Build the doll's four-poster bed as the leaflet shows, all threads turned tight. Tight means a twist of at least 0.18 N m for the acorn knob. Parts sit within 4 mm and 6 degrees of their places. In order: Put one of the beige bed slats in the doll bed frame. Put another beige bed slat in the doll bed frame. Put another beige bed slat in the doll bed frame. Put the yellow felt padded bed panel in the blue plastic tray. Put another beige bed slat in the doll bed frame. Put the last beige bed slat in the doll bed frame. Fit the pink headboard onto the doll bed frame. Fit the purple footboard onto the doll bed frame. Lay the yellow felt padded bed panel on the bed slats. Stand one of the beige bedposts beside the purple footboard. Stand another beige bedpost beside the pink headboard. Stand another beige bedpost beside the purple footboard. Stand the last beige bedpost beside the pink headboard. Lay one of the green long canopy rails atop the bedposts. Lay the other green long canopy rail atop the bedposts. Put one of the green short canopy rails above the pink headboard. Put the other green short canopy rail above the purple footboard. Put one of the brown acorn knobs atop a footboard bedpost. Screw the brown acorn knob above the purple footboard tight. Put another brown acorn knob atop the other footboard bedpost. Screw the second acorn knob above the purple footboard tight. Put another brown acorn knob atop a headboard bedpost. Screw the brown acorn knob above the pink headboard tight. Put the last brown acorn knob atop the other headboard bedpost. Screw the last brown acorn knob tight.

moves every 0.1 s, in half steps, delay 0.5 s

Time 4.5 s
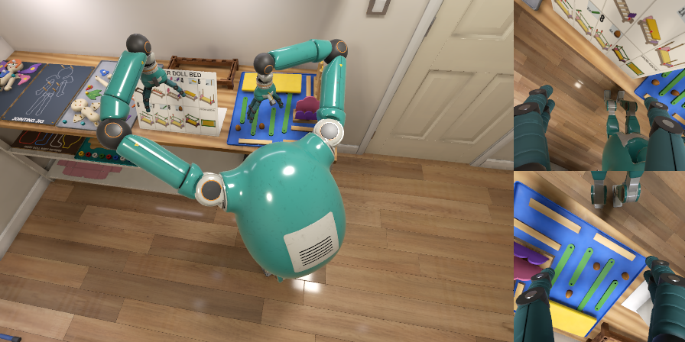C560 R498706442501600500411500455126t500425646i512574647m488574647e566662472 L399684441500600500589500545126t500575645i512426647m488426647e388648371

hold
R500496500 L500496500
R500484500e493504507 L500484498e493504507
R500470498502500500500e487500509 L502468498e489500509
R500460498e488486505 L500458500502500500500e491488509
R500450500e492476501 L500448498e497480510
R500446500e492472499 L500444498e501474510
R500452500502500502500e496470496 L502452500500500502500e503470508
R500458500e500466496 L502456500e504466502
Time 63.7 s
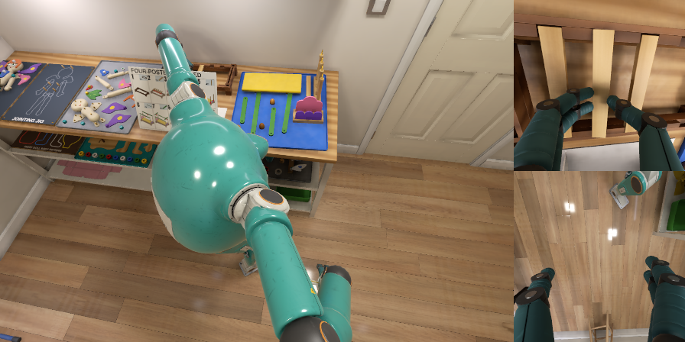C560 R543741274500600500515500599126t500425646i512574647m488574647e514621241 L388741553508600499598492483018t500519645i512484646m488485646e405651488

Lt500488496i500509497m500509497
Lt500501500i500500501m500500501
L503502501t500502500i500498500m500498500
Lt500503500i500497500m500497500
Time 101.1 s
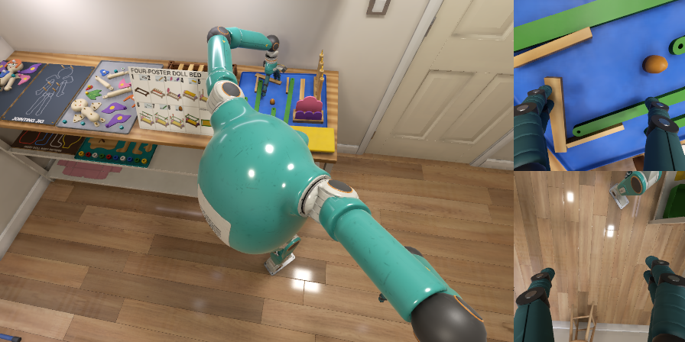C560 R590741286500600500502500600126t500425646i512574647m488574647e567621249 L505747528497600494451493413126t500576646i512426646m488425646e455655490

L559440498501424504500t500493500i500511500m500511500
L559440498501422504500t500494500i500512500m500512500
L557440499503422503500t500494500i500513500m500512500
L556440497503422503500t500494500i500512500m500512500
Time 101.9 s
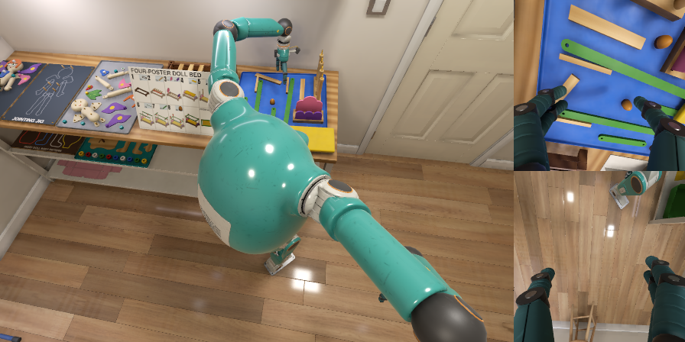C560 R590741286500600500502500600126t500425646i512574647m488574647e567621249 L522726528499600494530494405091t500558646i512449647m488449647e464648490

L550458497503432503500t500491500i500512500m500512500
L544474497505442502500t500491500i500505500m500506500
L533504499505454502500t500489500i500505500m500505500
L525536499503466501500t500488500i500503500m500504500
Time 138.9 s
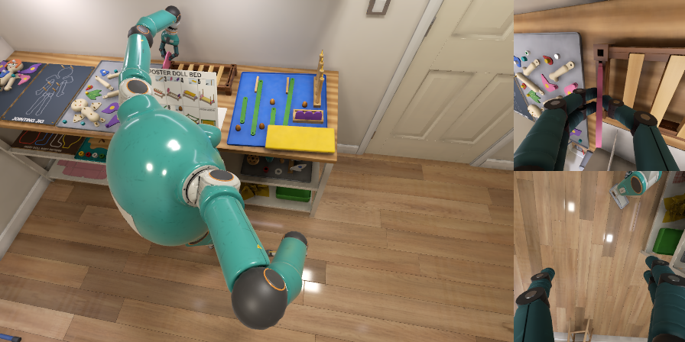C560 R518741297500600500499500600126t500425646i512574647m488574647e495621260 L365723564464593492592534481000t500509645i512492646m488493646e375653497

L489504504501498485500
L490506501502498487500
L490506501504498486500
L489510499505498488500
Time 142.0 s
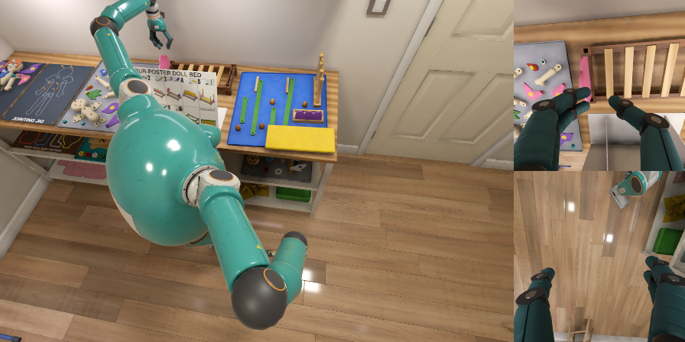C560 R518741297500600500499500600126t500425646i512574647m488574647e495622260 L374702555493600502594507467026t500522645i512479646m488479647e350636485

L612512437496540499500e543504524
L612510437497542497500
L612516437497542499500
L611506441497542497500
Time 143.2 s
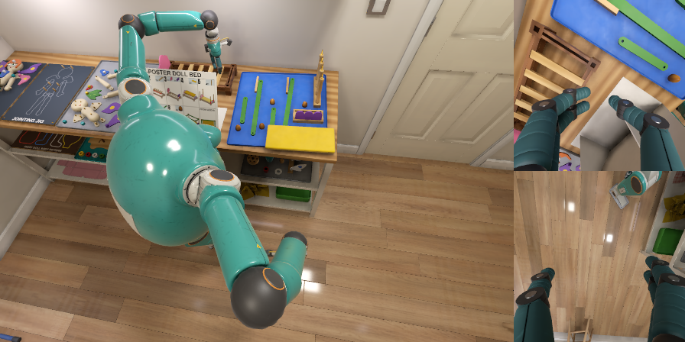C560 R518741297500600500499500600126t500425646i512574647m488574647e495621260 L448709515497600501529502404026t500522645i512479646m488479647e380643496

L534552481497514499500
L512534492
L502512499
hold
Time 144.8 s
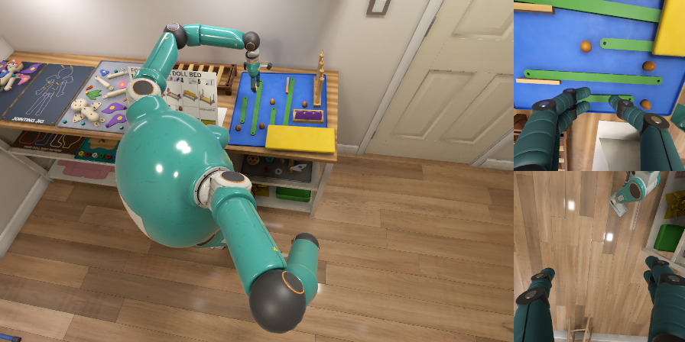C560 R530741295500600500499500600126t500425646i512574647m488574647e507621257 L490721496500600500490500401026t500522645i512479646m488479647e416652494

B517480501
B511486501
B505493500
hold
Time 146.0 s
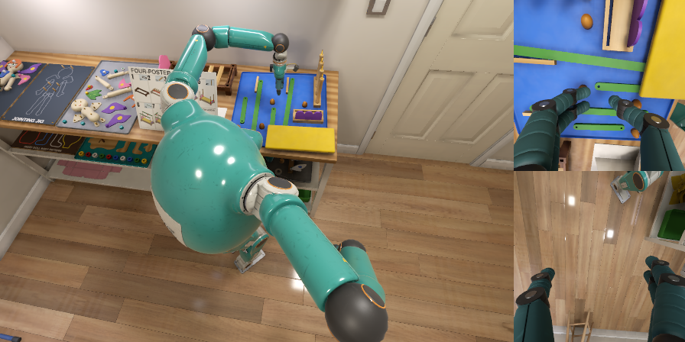C560 R556741291500600500498500600126t500425646i512574647m488574647e533621253 L515721492500600500490500400026t500522645i512479646m488479647e441652489

L581514458t500490497i500508498m500509498
L597516449504500499500t500497499i500503499m500503499
L604516444506500498500t500490497i500508498m500508498
L602518445t500504502i500497501m500497501
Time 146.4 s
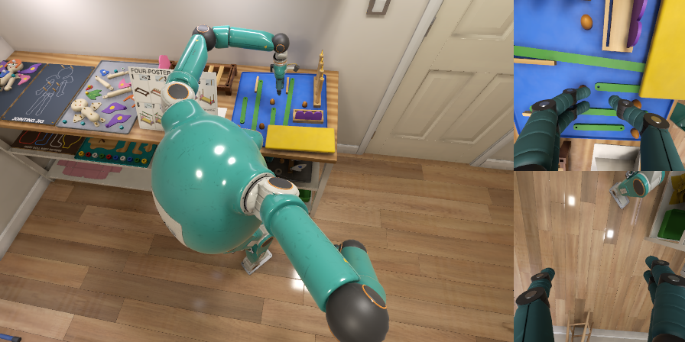C560 R556741291500600500498500600126t500425646i512574647m488574647e534621253 L517721491500600500491500400026t500522645i512479646m488479647e443652489

L594520452504500499500
L577524459504500499500i500495502
L552524471
L529524485
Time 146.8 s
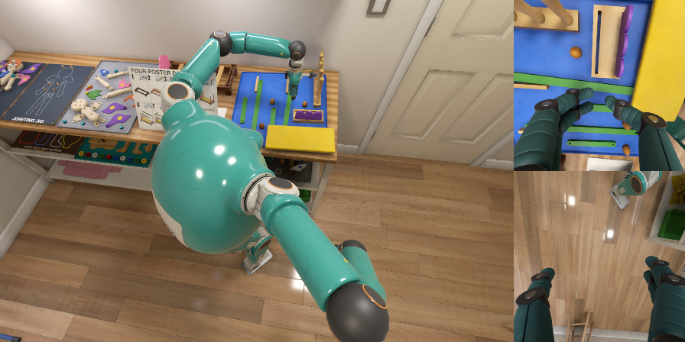C560 R556741291500600500498500600126t500425646i512574647m488574647e534621253 L536725480500600502490502400014t500516643i512484645m488484645e462656482

L513516496
L504506499
hold
hold
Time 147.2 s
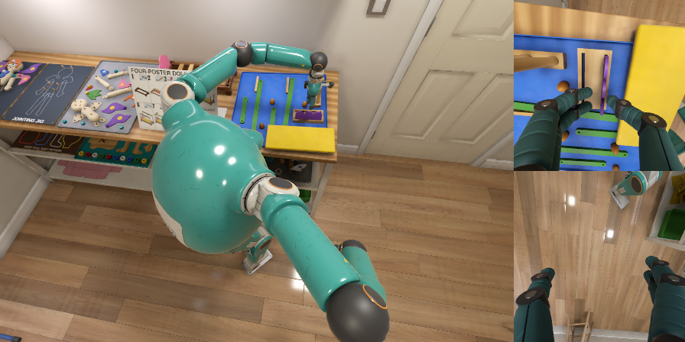C560 R556741291500600500498500600126t500425646i512574647m488574647e534621253 L553730472500600504490504401021t500520645i512481646m488482646e479660471

L498526501
L497552499500502500500
L497562499
L498552501
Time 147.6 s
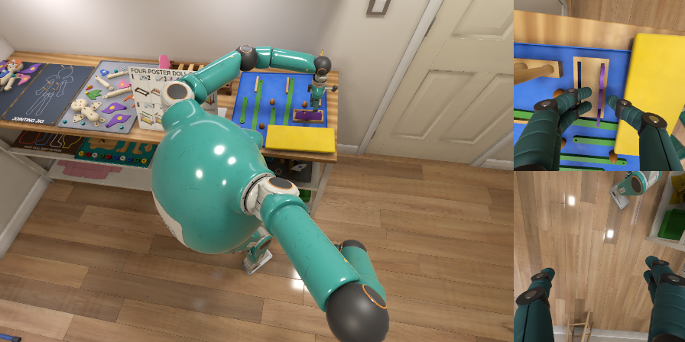C560 R556741291500600500498500600126t500425646i512574647m488574647e534621253 L555732471501600505490505401021t500520645i512481647m488482646e481661469

L498532501
hold
hold
L500500500
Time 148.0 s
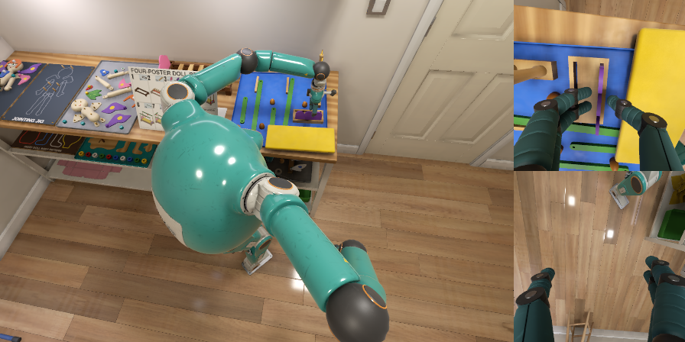C560 R556741291500600500498500600126t500425646i512574647m488574647e534621253 L554742471501600505490505401021t500520645i512481647m488482646e481666468

Lt500496500i500504500m500504500
Li500505500
Lt500495500i500505500m500505500
Lt500495500i500505500m500505500
Lt500496500i500505500m500505500
Lt500495500i500505500m500505500
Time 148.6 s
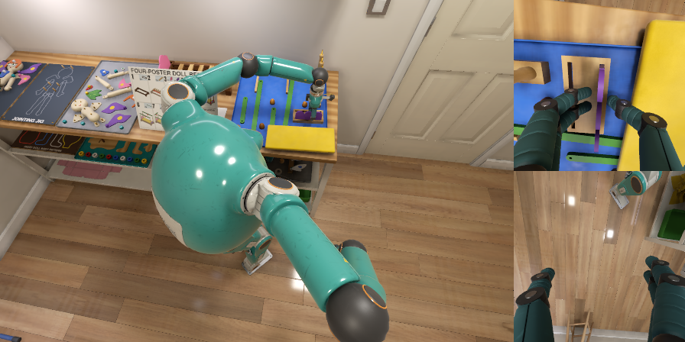C560 R556741291500600500498500600126t500425646i512574647m488574647e534621253 L554744471501600505489505401019t500518645i512482647m488483646e481668468

Lt500495500i500505500m500505500
Li500505500m500505500
Lt500501500i500503500m500501500
Lt500491496i500507497m500507497
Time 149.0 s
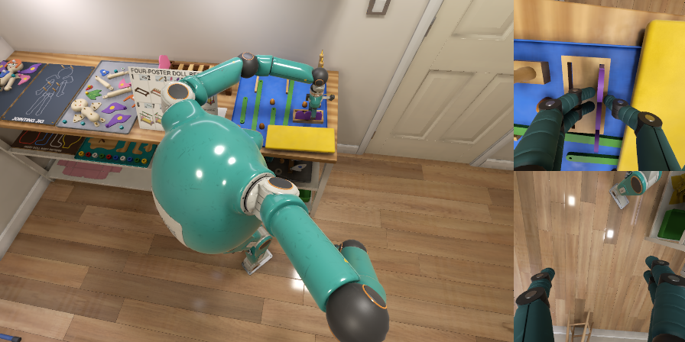C560 R556741291500600500498500600126t500425646i512574647m488574647e534621253 L554744471501600505489505401009t500513645i512487647m488488647e481668468

Lt500481490i500514493m500514493
Lt500473485i500519490m500519490
Lt500475485
Li500519490m500519490
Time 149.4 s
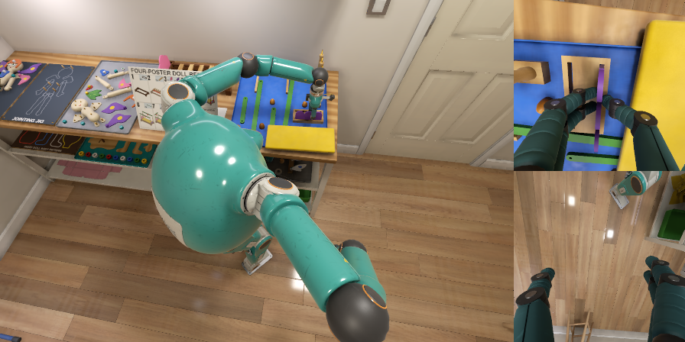C560 R556741291500600500498500600126t500425646i512574647m488574647e534621253 L554744471501600505489505401003t500511646i512491647m488491647e481668468

Lt500476486
hold
hold
L495476504500498500500
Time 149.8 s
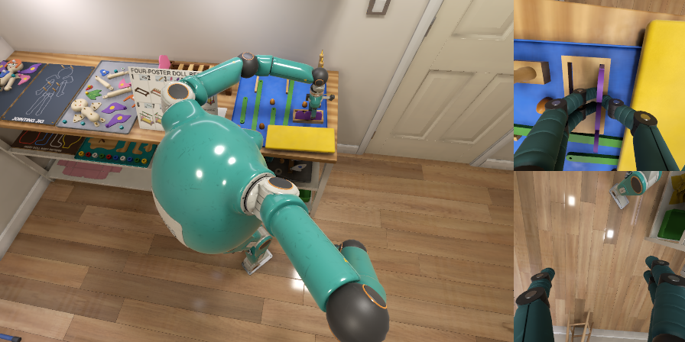C560 R556741291500600500498500600126t500425646i512574647m488574647e534621253 L554744471501600505489505401000t500509645i512492647m488492646e481668468

L487454510499494498500
L463448528499486496500
L435462547496474495500
L417474562493466492500
L407484571493460490500
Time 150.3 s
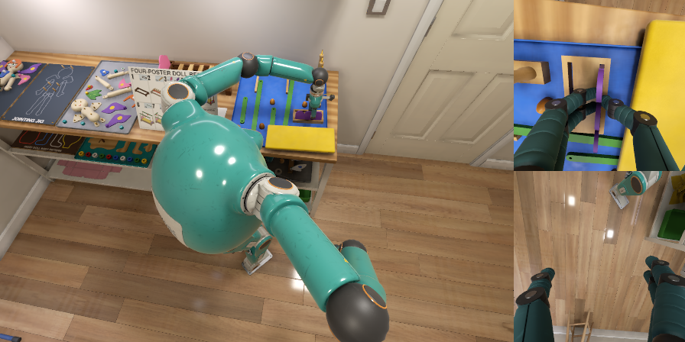C560 R556741291500600500498500600126t500425646i512574647m488574647e534621253 L554743471501600505490505401000t500509645i512492646m488492646e481667469

L400490575491458490500
L400492575488458489500
L401492573489460491500
L402490575489460491500e393480519
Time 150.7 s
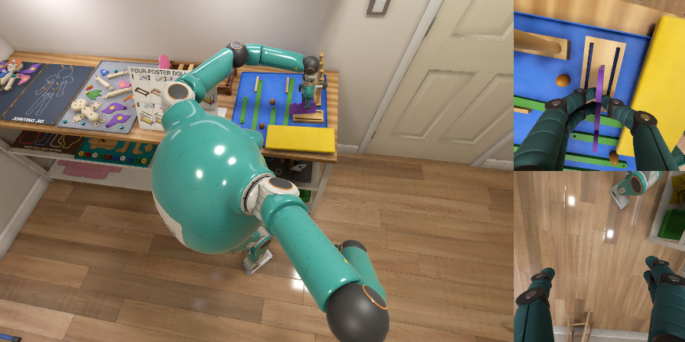C560 R556741291500600500498500600126t500425646i512574647m488574647e534621253 L542734480505600503508502400000t500509645i512492646m488492646e465662480

L402490575487460492500
L400492575485460492500
L402492575485460492500
L402492575486460494500
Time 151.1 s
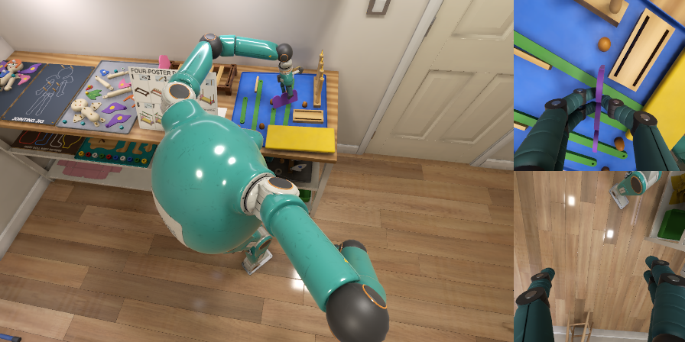C560 R556741291500600500498500600126t500425646i512574647m488574647e534621253 L520732496513599498538494408000t500509645i512492646m488492646e440659489

L402492575484460495500
L402492577483460493500
L402492577483460493500
L400492575482462495500
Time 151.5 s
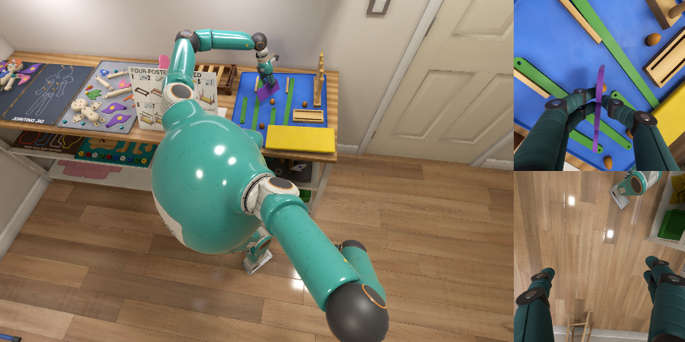C560 R556741291500600500498500600126t500425646i512574647m488574647e533621253 L496730514522597493566480428000t500509645i512492646m488492646e418656490

L400492575480462496500
L404492574479462494500
L412494567482466495500
L421498562482470497500
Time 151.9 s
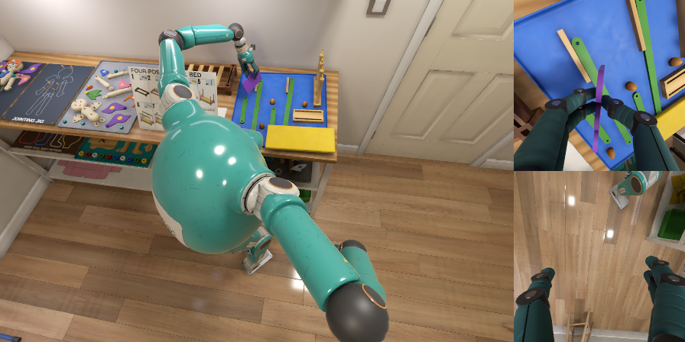C560 R556741291500600500498500600126t500425646i512574647m488574647e533621253 L474728531529595488583469454000t500509645i512492646m488492646e405654488

L442506548487478498500
L461516531491486499500
L480516517496492501500
hold
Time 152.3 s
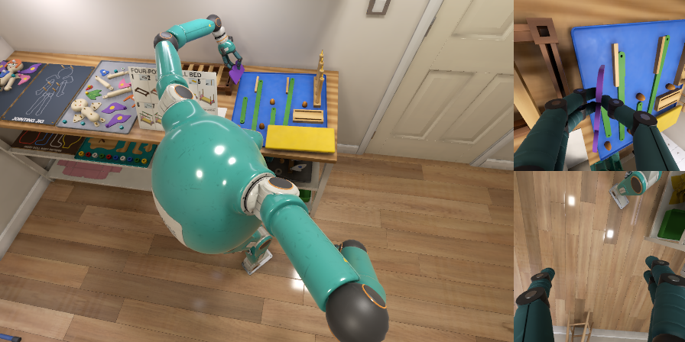C560 R556741291500600500498500600126t500425646i512574647m488574647e533621253 L456726544536592484590461479000t500509645i512492646m488492646e403657487

hold
hold
L498504501
L496508501
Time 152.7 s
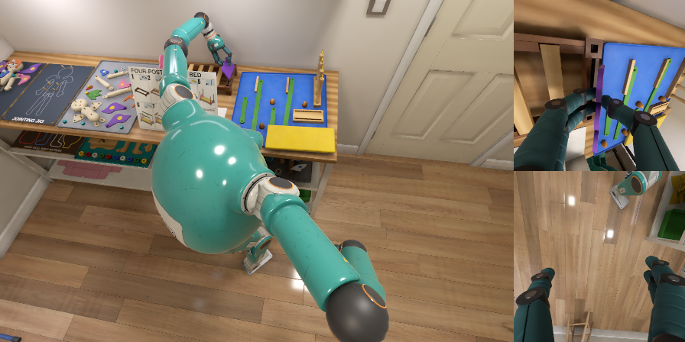C560 R556741291500600500498500600126t500425646i512574647m488574647e533621253 L447728551540590481591458493000t500509645i512492646m488492646e412663489

L494510500499500503500
L494508500
L496504501
L496504501
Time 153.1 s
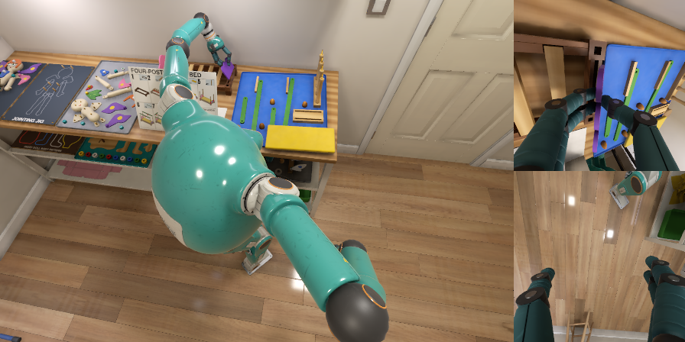C560 R556741291500600500498500600126t500425646i512574647m488574647e533621253 L446729551539590482591459493000t500509645i512492646m488492646e412664489

L494504502
L494504502
L496502501501500502500
L502500499502500512500
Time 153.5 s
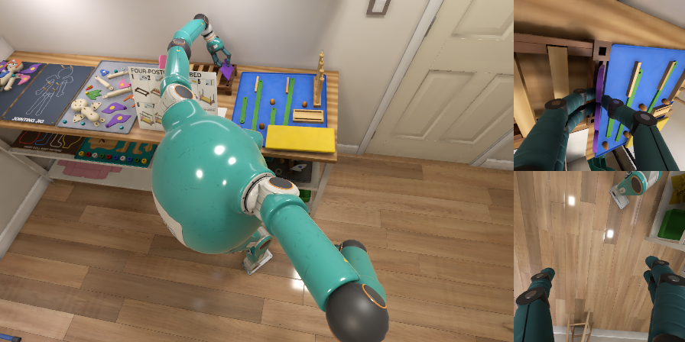C560 R556741291500600500498500600126t500425646i512574647m488574647e533621253 L445730551538590481591460494000t500509645i512492646m488492646e413665489

L508498500503502524500
L513498500505504530500
L515498500505504530500
L515500500505504528500
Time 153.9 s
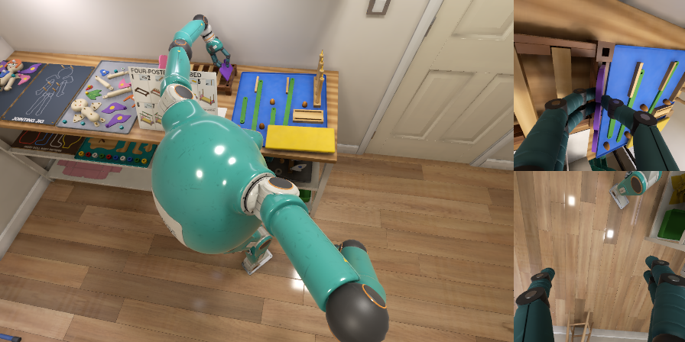C560 R556741291500600500498500600126t500425646i512574647m488574647e533621253 L444731551538591481592460494000t500509645i512492646m488492646e414665489

L513504500506504525500
L513506500505504524500
L511508501506502519500
L511512501507500517500
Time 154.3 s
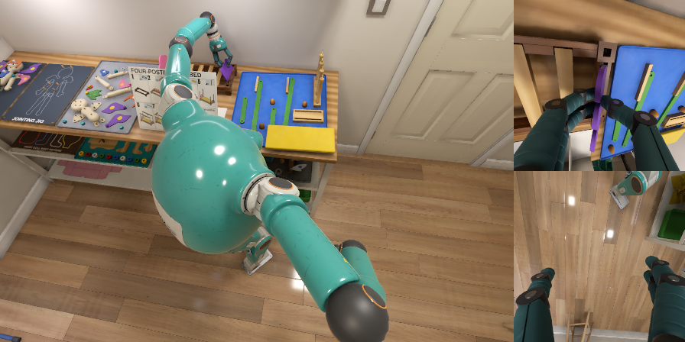C560 R556741291500600500498500600126t500425646i512574647m488574647e533621253 L446731551519597484597479490000t500509645i512492646m488491646e416661490

L509512501509502514500t500477487i500520489m500521489e506488498
L506514498509502510500
L503514497509500508500
L503512495510500505500
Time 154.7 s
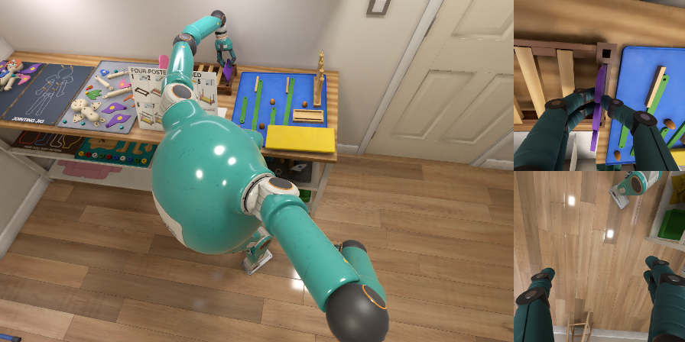C560 R556741291500600500498500600126t500425646i512574647m488574647e533621253 L449731551501599488599498487000t500509644i512492646m488491646e421660490

L501510496511500503500
L500508494509500501500
L501506496
L501506497
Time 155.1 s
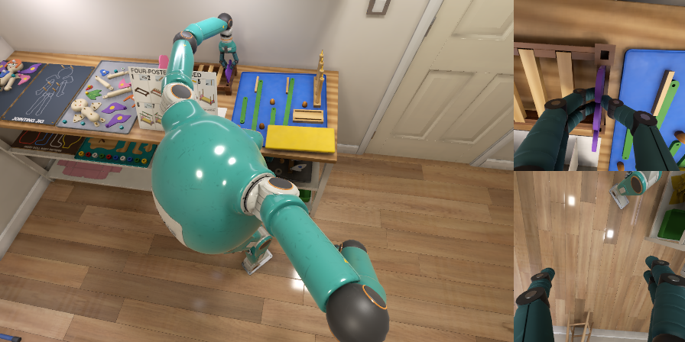C560 R556741291500600500498500600126t500425646i512574647m488574647e534621253 L450734551493600494599506487000t500509645i512492646m488492646e420658490

hold
hold
L500504500t500485492i500518492m500518492
Lt500495499i500502500m500502500
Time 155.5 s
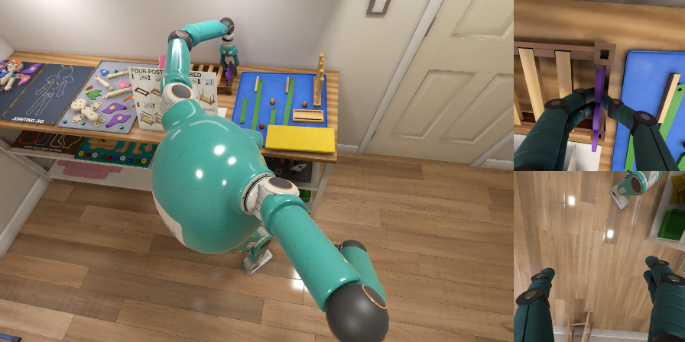C560 R556741291500600500498500600126t500425646i512574647m488574647e534621253 L450735550491600501599509487000t500509644i512492646m488492646e416656490

Lt500533506i500468505m500469505
Lt500574495i500427496m500427496
Lt500588481i500413483m500418487
L500498500502500499500i500433478
L500498500t500532482i500465481m500470485
Lt500512491i500485489m500481487
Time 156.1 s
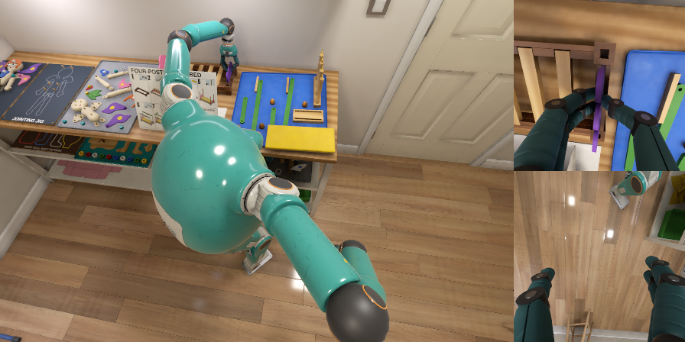C560 R556741291500600500498500600126t500425646i512574647m488574647e534621253 L450735550492600501599508487007t500512646i512488648m488488648e416656490

Li500493495
Lt500505495m500492494
L500498500t500494505i500513509m500513508
L503478497t500487511i500515510
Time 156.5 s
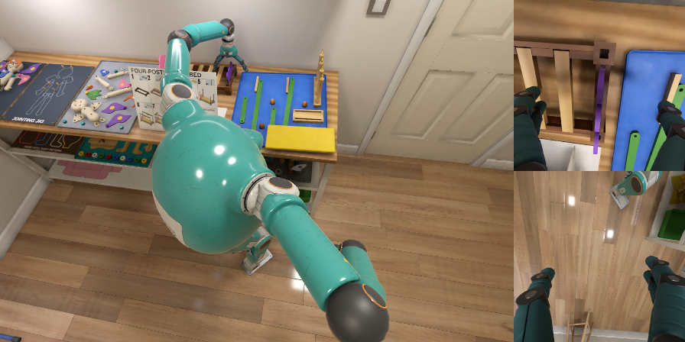C560 R556741291500600500498500600126t500425646i512574647m488574647e533621253 L450736550492600501599508487126t500594632i512404633m488409637e416656490

L506450492500496500500m500513508
L521442473500488500500
L540450448500480500500
L560470425500470500500
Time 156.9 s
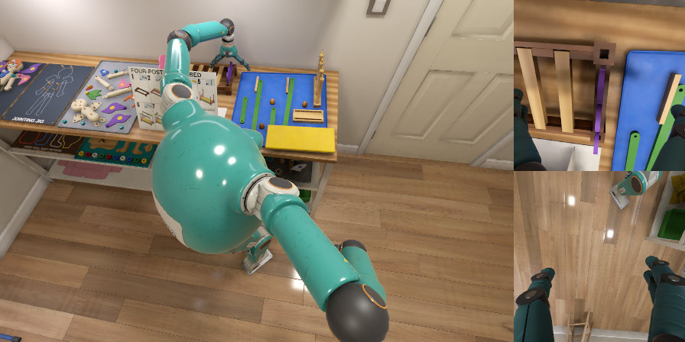C560 R556741291500600500498500600126t500425646i512574647m488574647e534621253 L450736550492600501599508487126t500601627i512400630m488400631e416656490

L573488410502462499500
L580498400502458499500
L579500398500456500500
L581500397499454498500e528492504
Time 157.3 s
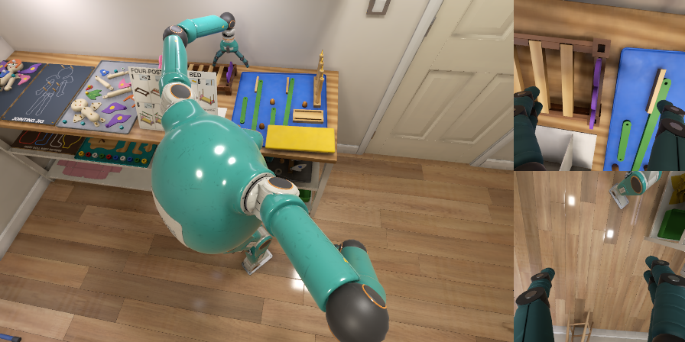C560 R556741291500600500498500600126t500425646i512574647m488574647e534621253 L455725544492600501600508496126t500589638i512413639m488413638e412649489

L582502399501456497500e537494505
L582500399501456497500e544500505
L579502398499456498500e552504505
L579500398499456498500
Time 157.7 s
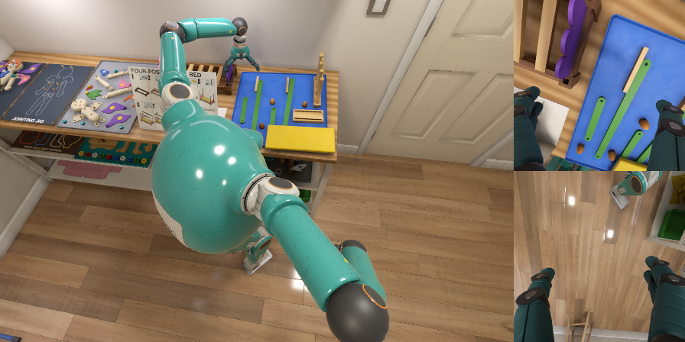C560 R556741291500600500498500600126t500425646i512574647m488574647e534621253 L472724524492600500596508525126t500588638i512413639m488413638e413647489

L581502397499456498500
L582502399501456497500
L582502399501456497500
L580504400501456497500
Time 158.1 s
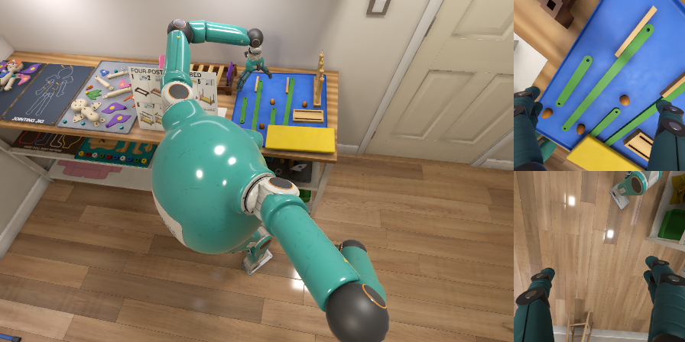C560 R556741291500600500498500600126t500425646i512574647m488574647e533621253 L492724499494600499581505559126t500588638i512413639m488413638e422646490

L580508400501456497500e592506480
L580520400501456497500
L578530402501458497500
L573546406501460496500
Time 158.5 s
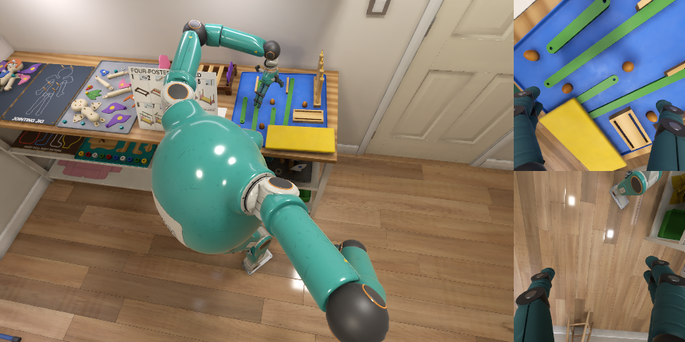C560 R556741291500600500498500600126t500425646i512574647m488574647e534621253 L507724479496600499561504579126t500588638i512413639m488413638e438648489

L569554413501462496500
L553556433499470498500
L535550458499480498500
L517532480
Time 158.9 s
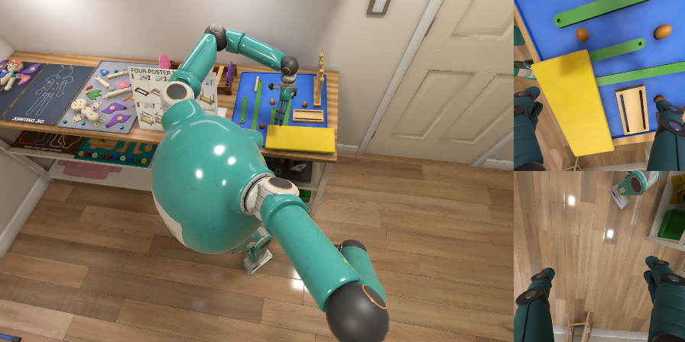C560 R556741291500600500498500600126t500425646i512574647m488574647e534622253 L525728458497600500533501594126t500588638i512413639m488413638e459651483

L506512492499498498500
hold
hold
L499518498
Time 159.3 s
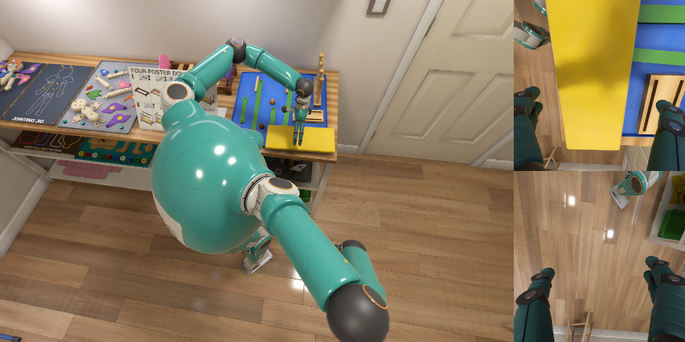C560 R556741291500600500498500600126t500425646i512574647m488574647e534621253 L537740443499600500511500599126t500588638i512413639m488413638e473660475

L501536497
L503542495
L503534497
L499522498
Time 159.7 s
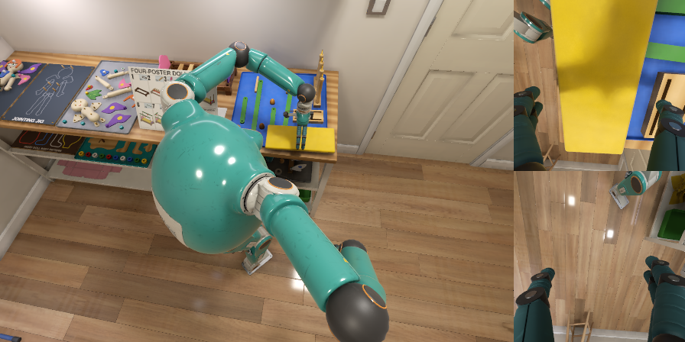C560 R556741291500600500498500600126t500425646i512574647m488574647e534621253 L538741442500600500510500599126t500588638i512413639m488413638e474661474

hold
hold
hold
Lt500493504i500506503m500505503
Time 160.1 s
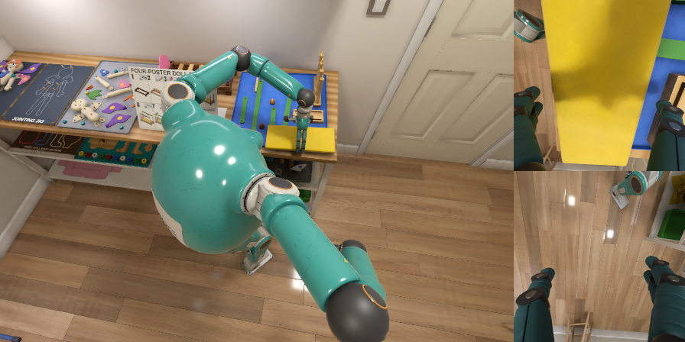C560 R556741291500600500498500600126t500425646i512574647m488574647e534621253 L538749441500600500511500599126t500588638i512413639m488413638e475666473

Lt500492505i500506504m500505504
Lm500505504
Lt500495503i500504503m500505503
Lt500496502i500505503m500507504
Lt500496502i500506503m500507504
